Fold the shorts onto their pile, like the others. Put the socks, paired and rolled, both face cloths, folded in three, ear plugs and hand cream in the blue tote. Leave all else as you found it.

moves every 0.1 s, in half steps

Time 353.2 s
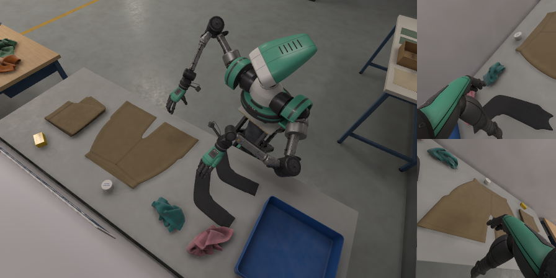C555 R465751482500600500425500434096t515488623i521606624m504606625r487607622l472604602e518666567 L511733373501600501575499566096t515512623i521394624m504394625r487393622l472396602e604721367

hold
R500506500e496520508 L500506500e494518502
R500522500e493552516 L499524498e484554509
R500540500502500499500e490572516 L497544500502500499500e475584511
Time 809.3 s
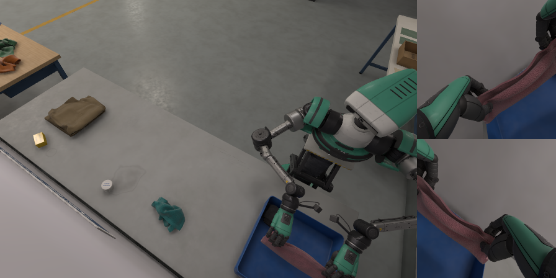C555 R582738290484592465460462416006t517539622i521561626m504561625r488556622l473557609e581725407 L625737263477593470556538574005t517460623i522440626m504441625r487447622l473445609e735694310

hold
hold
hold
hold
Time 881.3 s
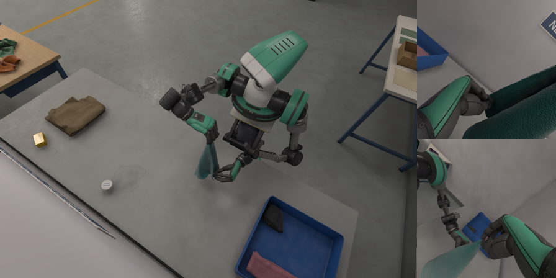C555 R510677374524597490591474467000t517544622i521558626m505553623r488551622l473554610e489687446 L519739364402521496496500600000t513457625i521451625m504452626r487453622l473451609e638770410

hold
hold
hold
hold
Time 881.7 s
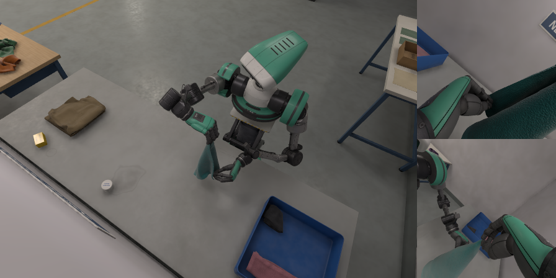C555 R510677374524597490591474467000t517544622i521558626m505553623r488551622l473554610e489687446 L519739364402521496496500600000t513457625i521451625m504452626r487453622l473451609e638770410

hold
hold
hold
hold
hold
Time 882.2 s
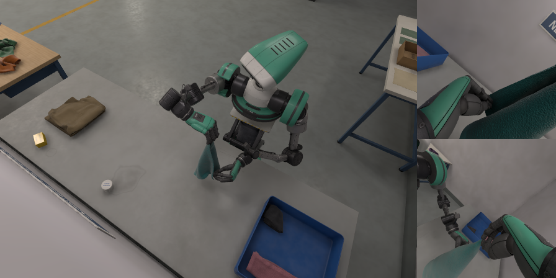C555 R510677374524597490591474467000t517544622i521558626m505553623r488551622l473554610e489687446 L519739364402521496496500600000t513457625i521451625m504452626r487453622l473451609e638770410

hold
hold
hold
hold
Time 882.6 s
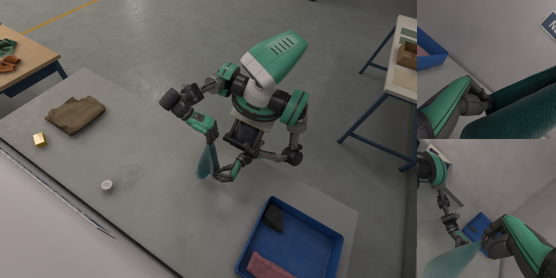C555 R510677374524597490591474467000t517544622i521558626m505553623r488551622l473554610e489687446 L519739364402521496496500600000t513457625i521451625m504452626r487453622l473451609e638770410

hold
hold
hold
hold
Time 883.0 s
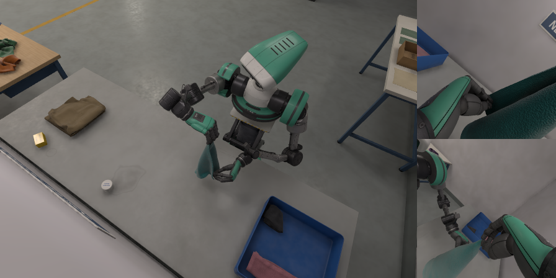C555 R510677374524597490591474467000t517544622i521558626m505553623r488551622l473554610e489687446 L519739364402521496496500600000t513457625i521451625m504452626r487453622l473451609e638770410

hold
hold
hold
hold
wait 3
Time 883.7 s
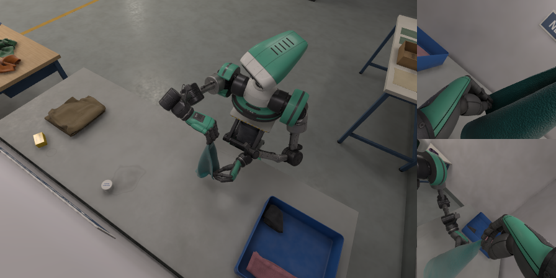C555 R510677374524597490591474467000t517544622i521558626m505553623r488551622l473554610e489687446 L519739364402521496496500600000t513457625i521451625m504452626r487453622l473451609e638770410

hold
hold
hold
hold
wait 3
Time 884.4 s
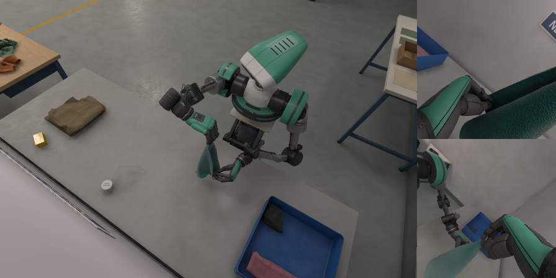C555 R510677374524597490591474467000t517544622i521558626m505553623r488551622l473554610e489687446 L519739364402521496496500600000t513457625i521451625m504452626r487453622l473451609e638770410

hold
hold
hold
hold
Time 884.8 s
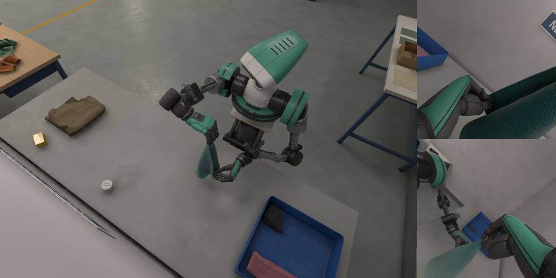C555 R510677374524597490591474467000t517544622i521558626m505553623r488551622l473554610e489687446 L519739364402521496496500600000t513457625i521451625m504452626r487453622l473451609e638770410

L504498499500504500500
L507500496500506500500t503484494i499509497m501504498l500499500e520488483
L512500495500508500500t502496497i500500499m500497499r500494500l499495500
L513500494500510500500t502500499i500499500m500497500r500496500
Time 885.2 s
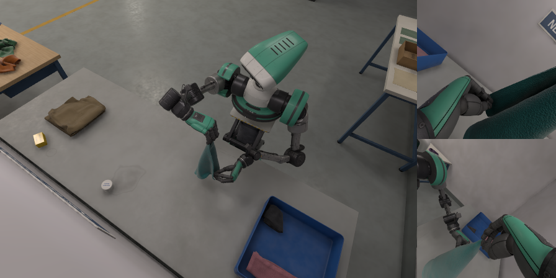C555 R510677374524597490591474467000t517544622i521558626m505553623r488551622l473554610e489687446 L521739364402521500500500600000t514457625i521449626m504450626r487451622l472449609e642768408

L515500493500510500500t501507500i500495500m500492501r500491500l500493500
L516502494499512498500t501503500i500498500m500497500r500497500l501497500
L518500493499514498500t501507500i500493500m500493500r500493500l500494500
L519500492500514500500t500502500i500498500m500499500r500498500l500497500
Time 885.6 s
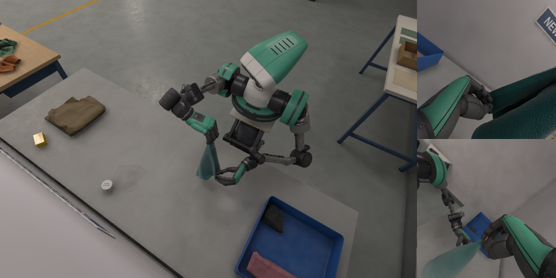C555 R510677374524597490591474467000t517544622i521558626m505553623r488551622l473554610e489687446 L524739362403521509509501600002t515462624i521445626m504444625r487444622l473443609e649763404

L519500492500512500500t500507500i500493500m500494500r500493500l500494500
L518500493500512500500t500502500i500498500m500498500r500498500l500497500
L518500493500514500500t500507500i500493500m500493500r500493500l500493500
L516502491500512500500t500502500i500498500m500498500r500499500l500498500
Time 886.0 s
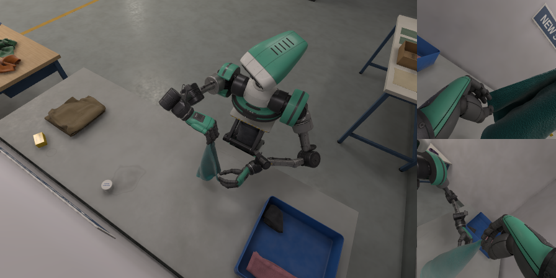C555 R510677374524597490591474467000t517544622i521558626m505553623r488551622l473554610e489687446 L528739361404521518518500598013t515467624i521439626m504439626r487438622l472437609e656757399

L515500493500510500500t500506500i500494500m500494500r500494500l500494500
L512500495500510500500t500502500i500499500m500499500r500499500l500498500
L510500497t500507500i500494500m500493500r500493500l500493500
L507500496500504500500t500511500i500489500m500489500r500490500l500490500
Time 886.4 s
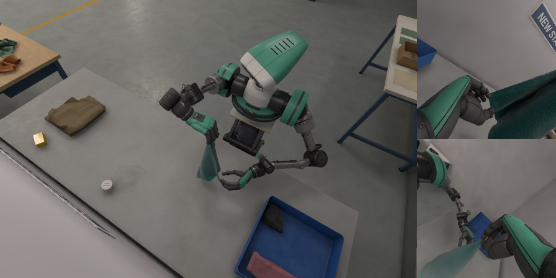C555 R510677374524597490591474467000t517544622i521558626m505553623r488551622l473554610e489687446 L531740360405521524524501597023t515472624i521435626m504434626r487434622l472431609e661751397

L504498499r500490500l500490500
hold
hold
hold
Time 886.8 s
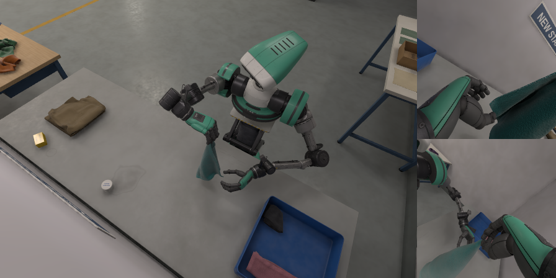C555 R510677374524597490591474467000t517544622i521558626m505553623r488551622l473554610e489687446 L531739359405521525525500597043t515482624i521424626m504424626r487424622l473422609e662750396

hold
hold
L500500503
hold
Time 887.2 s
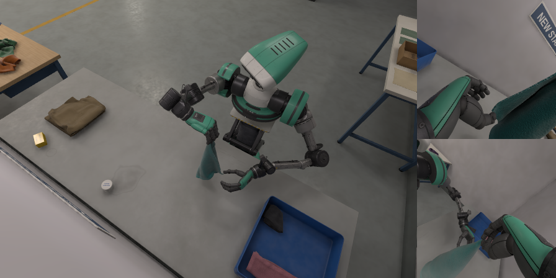C555 R510677374524597490591474467000t517544622i521558626m505553623r488551622l473554610e489687446 L531739360405521525526500597043t515482624i521424626m504424626r487424622l473422609e662750396

hold
hold
hold
hold
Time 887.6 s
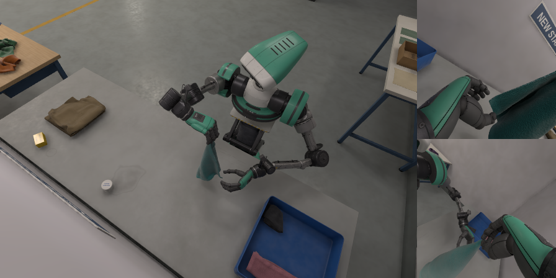C555 R510677374524597490591474467000t517544622i521558626m505553623r488551622l473554610e489687446 L531739360405521525525500597043t515482624i521424626m504424626r487424622l473422609e662750396

hold
hold
hold
hold
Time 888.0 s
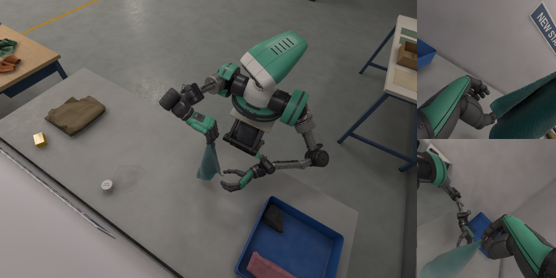C555 R510677374524597490591474467000t517544622i521558626m505553623r488551622l473554610e489687446 L531739360405521525525500597043t515482624i521424626m504424626r487424622l473422609e662750396

hold
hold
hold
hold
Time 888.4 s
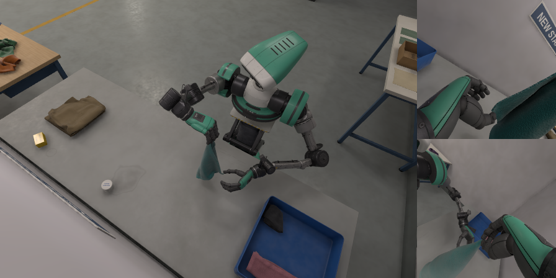C555 R510677374524597490591474467000t517544622i521558626m505553623r488551622l473554610e489687446 L531739360405521525525500597043t515482624i521424626m504424626r487424622l473422609e662750396

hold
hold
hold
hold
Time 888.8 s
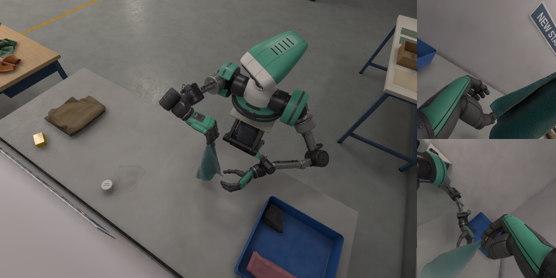C555 R510677374524597490591474467000t517544622i521558626m505553623r488551622l473554610e489687446 L531739360405521525525500597043t515482624i521424626m504424626r487424622l473422609e662750396

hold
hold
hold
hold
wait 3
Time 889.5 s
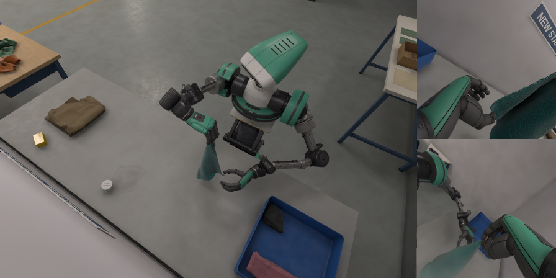C555 R510677374524597490591474467000t517544622i521558626m505553623r488551622l473554610e489687446 L531739360405521525525500597043t515482624i521424626m504424626r487424622l473422609e662750396

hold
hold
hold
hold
L502502509500494500500t500499500i500501500m500501500r500501500l500501500
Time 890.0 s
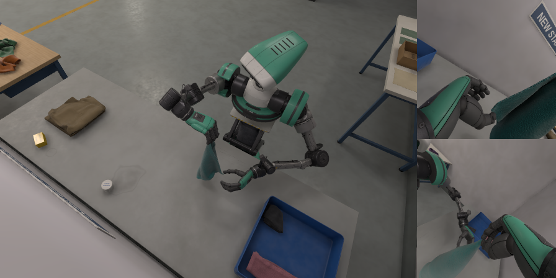C555 R510677374524597490591474467000t517544622i521558626m505553623r488551622l473554610e489687446 L531740360405521524525500597043t515482624i521424626m504424626r487424622l473422609e662750396

L504504515500488500500t500497500i500503500m500503500r500503500
L505502519500482500500t501495499m500502499l500503500
L504502520500478500500t500498500i500503500m500502500r500503500l500501500
L504502520500476500500t500498500m500501500r500502500l500504500
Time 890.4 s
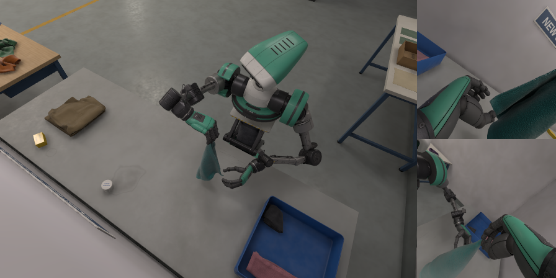C555 R510677374524597490591474467000t517544622i521558626m505553623r488551622l473554610e489687446 L532741363403521511511500599036t515479624i521428626m504427625r487427622l473424609e659759404

L502502521498476501500t500494499i499504499m500502500r500504500l500505500e473546549
L502502521498478501500t500497500i500503500m500504500l500503500e471540546
L500502518500482500500t500497500i500503500m500502500r500504500l500504500
L497502515501486502500t500501501i500501500m500502500l500502500
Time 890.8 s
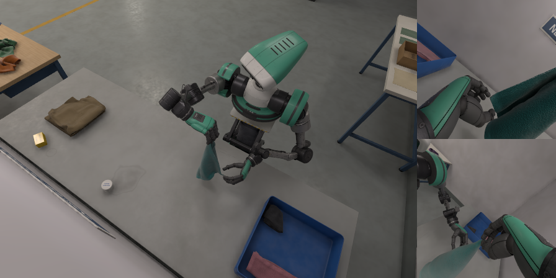C555 R510677374524597490591474467000t517544622i521558626m505553623r488551622l473554610e489687446 L533741367402521496496501600029t515475624i521431625m504430625r487432622l473429609e653768414

L495500512500490500500i500501500r500503500l500504500
L491500508t500495499i500504499m500502499r500505500l500505500
L487498503t500498500i500502500m500502500r500500499l500501500
L483500501t500497500m500501500r500502500l500503500
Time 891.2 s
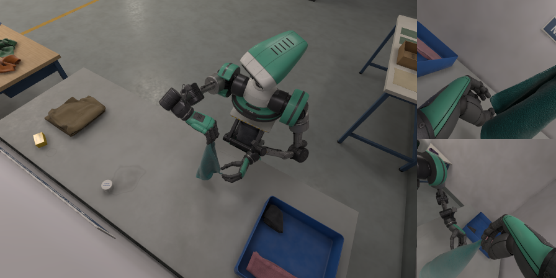C555 R510677374524597490591474467000t517544622i521558626m505553623r488551622l473554610e489687446 L530741368402521493493501600025t515473624i521434625m504432625r487435621l473432610e649771417

L480500501t500494499i500502500m500502500r500502500
L477500501t500499500i500501500m500500501r500501500l500500499
L479498500t500496499i500503500m500502500r500503500l500502500
L483500499t500503501i500499500r500497500l500497500
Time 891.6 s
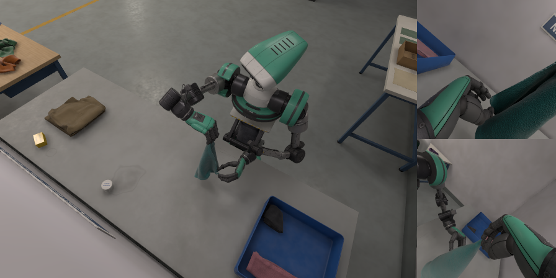C555 R510677374524597490591474467000t517544622i521558626m505553623r488551622l473554610e489687446 L526741368403521493493501600020t515469624i521436625m504433625r487437622l472434609e644772416

L487500500
hold
hold
hold
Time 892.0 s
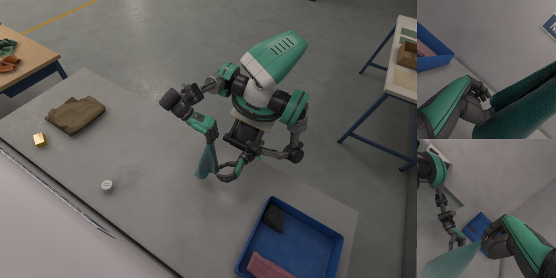C555 R510677374524597490591474467000t517544622i521558626m505553623r488551622l473554610e489687446 L525741368403521493493501600023t515472624i521434625m504434625r487433622l473431609e642772416

hold
hold
L500498497
hold
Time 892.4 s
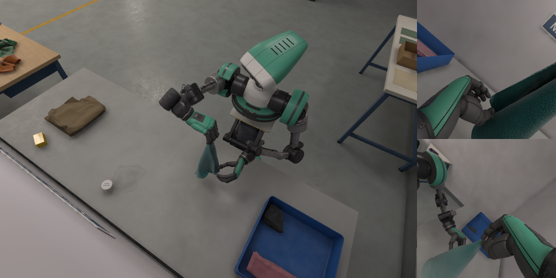C555 R510677374524597490591474467000t517544622i521558626m505553623r488551622l473554610e489687446 L525741368403521493493501600023t515472624i521434625m504434625r487433622l473431609e642772416

hold
L501500502
hold
hold
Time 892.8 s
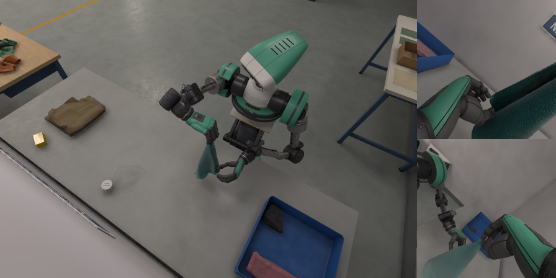C555 R510677374524597490591474467000t517544622i521558626m505553623r488551622l473554610e489687446 L525741368403521493493501600023t515472624i521434625m504434625r487433622l473431609e642772416

hold
hold
hold
hold
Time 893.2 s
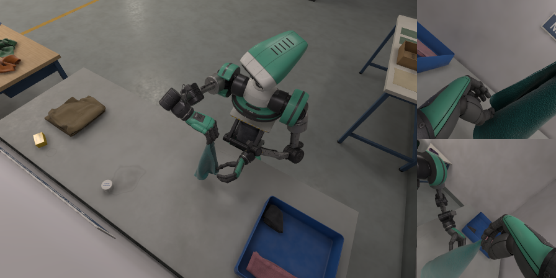C555 R510677374524597490591474467000t517544622i521558626m505553623r488551622l473554610e489687446 L525741368403521493493501600023t515472624i521434625m504434625r487433622l473431609e642772416

hold
hold
hold
hold
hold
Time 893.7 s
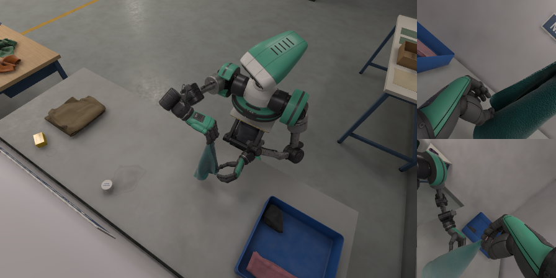C555 R510677374524597490591474467000t517544622i521558626m505553623r488551622l473554610e489687446 L525741368403521493493501600023t515472624i521434625m504434625r487433622l473431609e642772416

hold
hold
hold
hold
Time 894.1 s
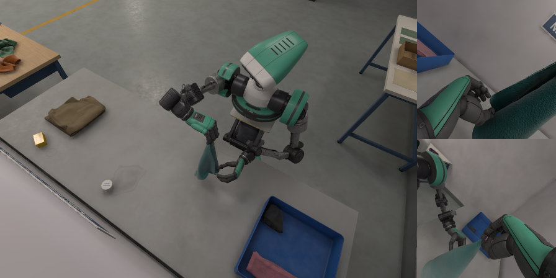C555 R510677374524597490591474467000t517544622i521558626m505553623r488551622l473554610e489687446 L525741368403521493493501600023t515472624i521434625m504434625r487433622l473431609e642772416

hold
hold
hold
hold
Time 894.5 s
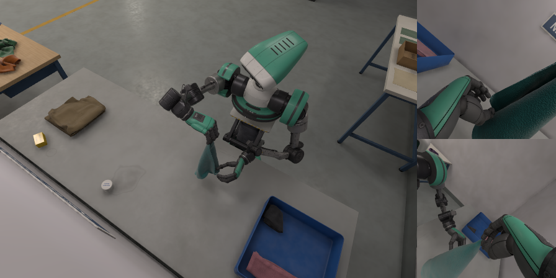C555 R510677374524597490591474467000t517544622i521558626m505553623r488551622l473554610e489687446 L525741368403521493493501600023t515472624i521434625m504434625r487433622l473431609e642772416

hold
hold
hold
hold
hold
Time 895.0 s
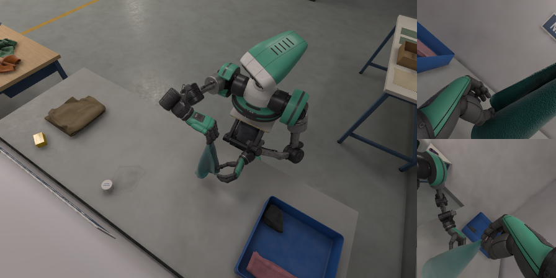C555 R510677374524597490591474467000t517544622i521558626m505553623r488551622l473554610e489687446 L525741368403521493493501600023t515472624i521434625m504434625r487433622l473431609e642772416

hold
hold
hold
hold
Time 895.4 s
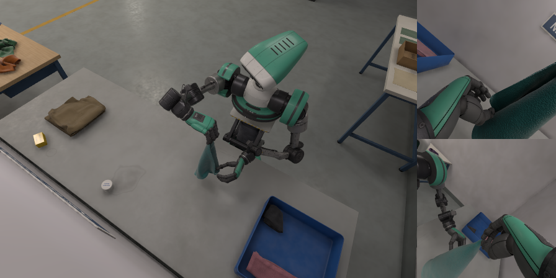C555 R510677374524597490591474467000t517544622i521558626m505553623r488551622l473554610e489687446 L525741368403521493493501600023t515472624i521434625m504434625r487433622l473431609e642772416

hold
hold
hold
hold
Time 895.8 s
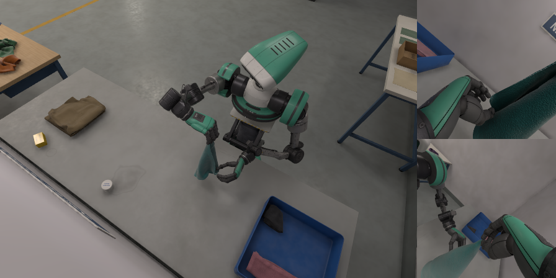C555 R510677374524597490591474467000t517544622i521558626m505553623r488551622l473554610e489687446 L525741368403521493493501600023t515472625i521434625m504434625r487433622l473431609e642772416

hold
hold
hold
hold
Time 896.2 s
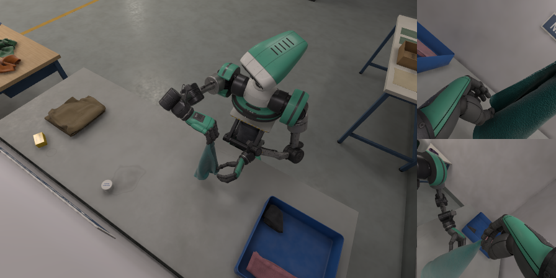C555 R510677374524597490591474467000t517544622i521558626m505553623r488551622l473554610e489687446 L525741368403521493493501600023t515472624i521434625m504434625r487433622l473431609e642772416

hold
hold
L500498497t500503500i500498500m500498500r500498500l500498500
L499498496i500497500m500497500
L500498494501502502500t500504500i500496500m500496500r500496500l500496500
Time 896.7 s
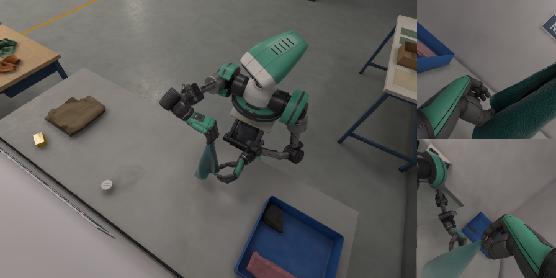C555 R510677374524597490591474467000t517544622i521558626m505553623r488551622l473554610e489687446 L525741367403521493493501600027t515474625i521433625m504432625r487432622l473430609e642772416

L500498494501504502500t500502500i500498500m500498500r500498500l500498500
L499498493500504500500t500504500i500496500m500496500r500496500l500496500
L499498493500506500500t500502500i500498500m500498500r500498500l500498500
L499496493500506500500t500505500i500495500m500495500r500495500l500495500
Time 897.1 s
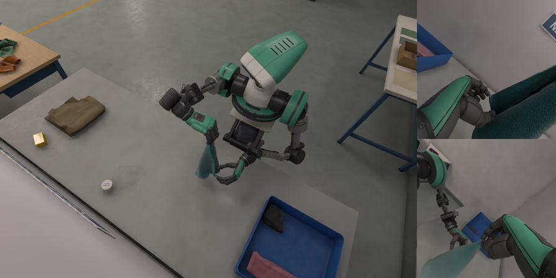C555 R510677374524597490591474467000t517544622i521558626m505553623r488551622l473554610e489687446 L524741366402521497497500600034t515478625i521428625m504428625r487428622l473426609e643771413

L499498493500508500500t500502500i500498500m500498500r500498500l500498500
L499498493499508498500t500505500i500495500m500495500r500495500l500495500
L499498493499508498500t500502500i500498500m500498500r500498500l500498500
L499498496500510500500t500505500i500495500m500495500r500495500l500495500e516482476
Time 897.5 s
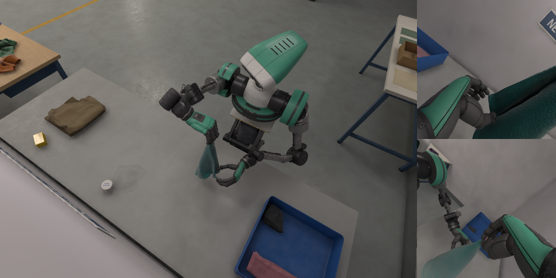C555 R510677374524597490591474467000t517544622i521558626m505553623r488551622l473554610e489687446 L524740364402521502502500600043t515482625i521424625m504424625r487423622l473421609e645768409

L497500497500512500500m500497500e519480476
L497500497500514500500
L496498495500516500500
L495498497500522500500
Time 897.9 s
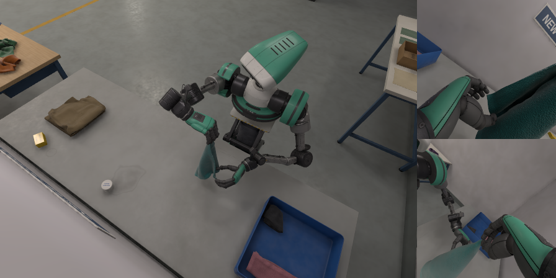C555 R510677374524597490591474467000t517544622i521558626m505553623r488551622l473554610e489687446 L523740364403521512513500599049t515485624i521421625m504421625r487420622l473418609e649763404

L493500498500528500500
L492500499500530500500
L492500499500532500500
L492498499500530500500
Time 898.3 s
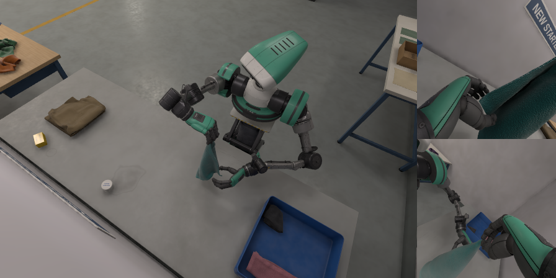C555 R510677374524597490591474467000t517544622i521558626m505553623r488551622l473554610e489687446 L521741365408521533534500594050t515485624i521421625m504421625r487420622l473418609e654751393

L493498498500528500500
L493500501499524498500
L496498495499516498500
L499498496e502458480
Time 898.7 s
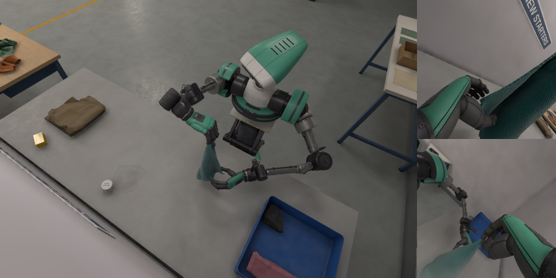C555 R510677374524597490591474467000t517544622i521558626m505553623r488551622l473554610e489687446 L520740365415521548549501587050t515485624i521421625m504421625r487420622l473418609e656736383

hold
L501500502
hold
hold
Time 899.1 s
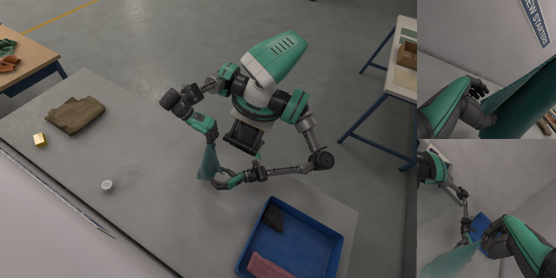C555 R510677374524597490591474467000t517544622i521558626m505553623r488551622l473554610e489687446 L520740365415521549550501587050t515485624i521421625m504421625r487420622l473418609e656733383

hold
hold
L498500501
hold
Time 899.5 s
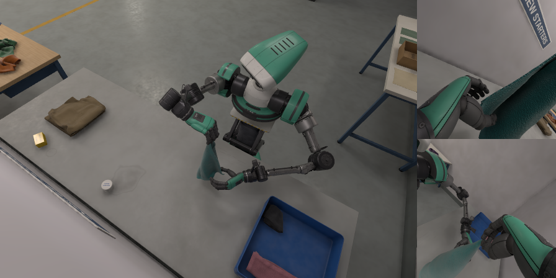C555 R510677374524597490591474467000t517544622i521558626m505553623r488551622l473554610e489687446 L520740365415521549550501587050t515485624i521421625m504421625r487420622l473418609e656733383

hold
hold
hold
hold
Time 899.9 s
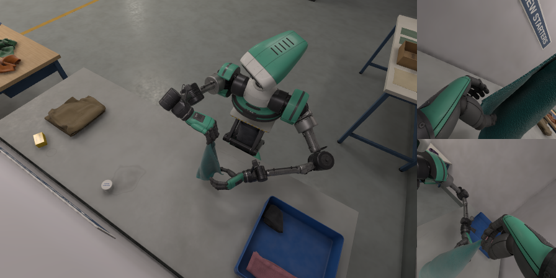C555 R510677374524597490591474467000t517544622i521558626m505553623r488551622l473554610e489687446 L520740365415521549550501587050t515485624i521421625m504421625r487420622l473418609e656734383

hold
hold
hold
hold
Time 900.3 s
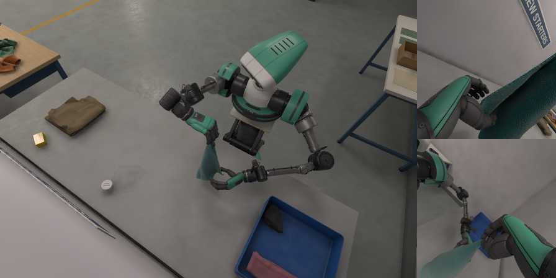C555 R510677374524597490591474467000t517544622i521558626m505553623r488551622l473554610e489687446 L520740365415521549550501587050t515485624i521421625m504421625r487420622l473418609e656734383

hold
hold
hold
hold
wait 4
